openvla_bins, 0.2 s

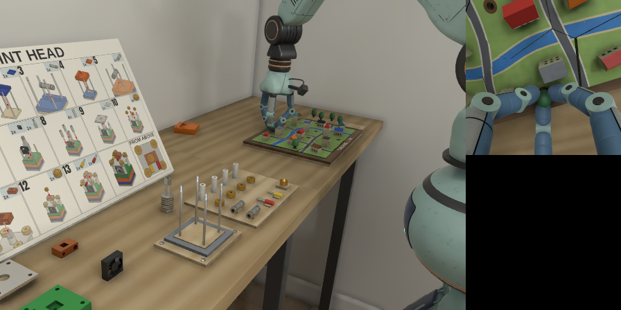R 112 -86 1194, -7 93 36, -98 0 -19, 11, tips 0 -13 146, 13 7 146, -12 7 146. Base. Camera 380, 7 -93 -36

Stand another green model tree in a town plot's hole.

128 128 128 128 128 128 19 128 123 129 133 130 130 122 131 131 128 128 128
